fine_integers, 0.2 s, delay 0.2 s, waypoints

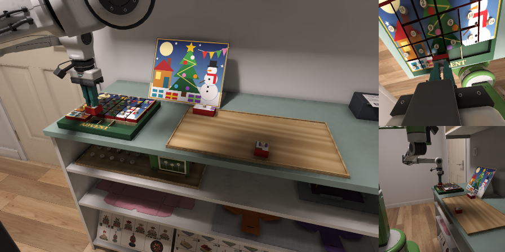R 549 302 100, 0 0 -100, -7 -100 0, 12. Base. Camera -86 -238 467, 82 23 -52, 27 -96 0
54888,30174,10032,-31361,1147,18,1154,0,0,0

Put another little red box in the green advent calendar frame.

54470,30457,9762,-31426,-52,44,0,17,-2,1
